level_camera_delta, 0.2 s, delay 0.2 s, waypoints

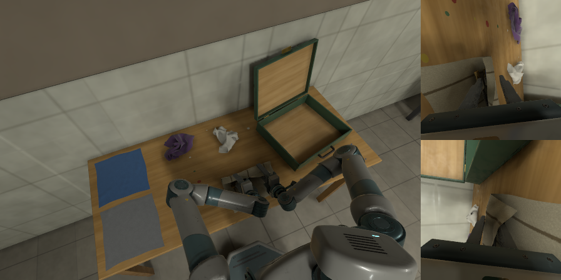R 228 1134 531, -32 42 85, 15 91 -40, 34. L 96 1110 453, -28 63 72, -23 -77 59, 51. Base. Camera 1168, -3 84 54, 100 4 0

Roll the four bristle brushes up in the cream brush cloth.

R501500499500500500494 L498494506466500487506 B500500500
